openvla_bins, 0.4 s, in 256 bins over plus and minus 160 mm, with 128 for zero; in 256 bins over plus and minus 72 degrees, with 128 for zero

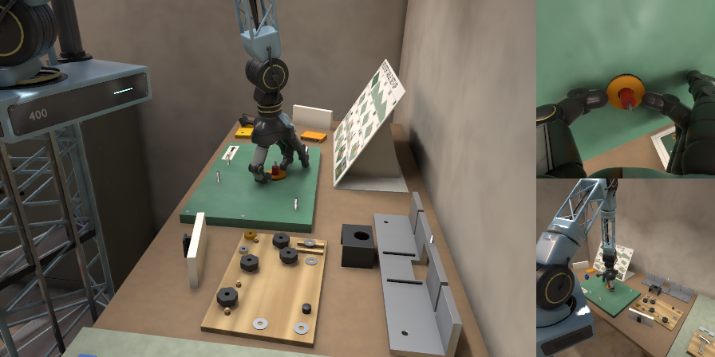R 21 -13 1138, 9 85 52, 62 -46 64, 46, tips 0 -36 158, 30 94 177, 0 33 162, -30 95 177. Base. Camera 518, -1 -90 -44

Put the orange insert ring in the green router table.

128 128 128 128 128 128 81 128 124 131 128 128 128 128 134 132 128 128 128 128 128 128
